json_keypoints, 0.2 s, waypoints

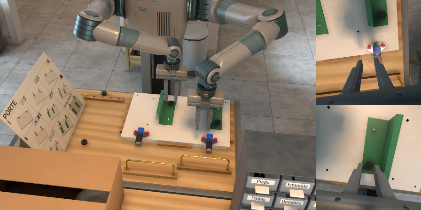R 428 113 873, 0 0 -100, 0 -100 0, 30. L 654 261 930, -1 0 -100, 0 100 0, 30. Base. Camera 1726 241 1935, -76 -11 -65, -14 99 -1
{"right": {"points": [428.2, 113.6, 993.4, 428.2, 138.5, 873.4, 428.1, 88.5, 873.5]}, "left": {"points": [654.4, 260.7, 1049.7, 653.7, 285.8, 929.7, 653.8, 235.6, 929.8]}, "base": [0.0, 0.0, 0.000]}

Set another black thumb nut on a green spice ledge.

{"right": {"points": [436.7, 107.2, 1030.6, 436.5, 132.0, 910.5, 436.3, 82.0, 910.7]}, "left": {"points": [654.2, 260.6, 1049.8, 653.6, 285.7, 929.9, 653.6, 235.6, 929.8]}}
